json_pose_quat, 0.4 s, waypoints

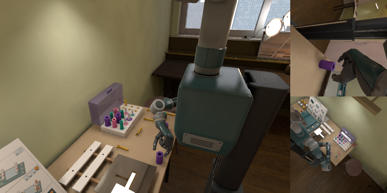R 185 -65 77, 20 66 -72, -96 29 0, 30, tips 15 16 124, 15 78 126, 6 44 74, -10 40 66, -21 39 60. Base. Camera 66 455 687, 31 -81 -49, -94 -35 -1
{"arm": {"position": [0.185, -0.065, 0.077], "rotation": [0.298, -0.555, 0.744, 0.223], "gripper": 0.030, "thumb": [0.015, 0.016, 0.124], "index": [0.015, 0.078, 0.126], "middle": [0.006, 0.044, 0.074], "ring": [-0.010, 0.040, 0.066], "little": [-0.021, 0.039, 0.060]}, "base": [0.000, 0.000, 0.000]}

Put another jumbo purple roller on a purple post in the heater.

{"arm": {"position": [0.184, -0.064, 0.076], "rotation": [0.298, -0.557, 0.742, 0.224], "gripper": 0.031, "thumb": [0.015, 0.015, 0.124]}}
